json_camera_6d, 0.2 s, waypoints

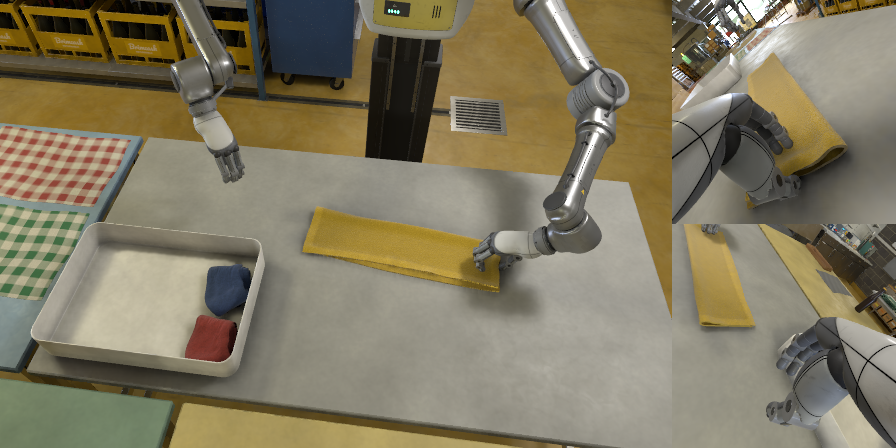R -261 -141 1254, -1 62 79, 52 68 -53, 44, tips 14 20 134, 24 81 136, 6 81 135, -12 81 131. L 390 94 1261, -14 59 80, 96 27 -4, 36, tips 14 -23 134, 25 -75 136, 7 -76 135, -11 -74 132. Base. Camera 1065, 1 -62 -79
{"right": {"position": [-0.261, -0.141, 1.254], "rotation": [0.855, -0.404, 0.325, 0.518, 0.675, -0.525], "gripper": 0.044, "thumb": [0.014, 0.020, 0.134], "index": [0.024, 0.081, 0.136], "middle": [0.006, 0.081, 0.135], "ring": [-0.012, 0.081, 0.131]}, "left": {"position": [0.390, 0.094, 1.261], "rotation": [0.239, -0.760, 0.604, 0.961, 0.274, -0.035], "gripper": 0.036, "thumb": [0.014, -0.023, 0.134], "index": [0.025, -0.075, 0.136], "middle": [0.007, -0.076, 0.135], "ring": [-0.011, -0.074, 0.132]}, "base": [0.000, 0.000, 0.000]}

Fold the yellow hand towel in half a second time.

{"right": {"position": [-0.261, -0.141, 1.254], "rotation": [0.855, -0.404, 0.324, 0.518, 0.675, -0.525], "gripper": 0.044, "thumb": [0.014, 0.021, 0.134], "index": [0.024, 0.081, 0.136], "middle": [0.006, 0.081, 0.135], "ring": [-0.012, 0.081, 0.131]}, "left": {"position": [0.386, 0.095, 1.264], "rotation": [0.241, -0.761, 0.603, 0.960, 0.280, -0.030], "gripper": 0.027, "thumb": [0.015, -0.027, 0.134], "index": [0.025, -0.069, 0.136], "middle": [0.007, -0.071, 0.135], "ring": [-0.011, -0.068, 0.132]}, "base": [0.000, 0.000, 0.000]}
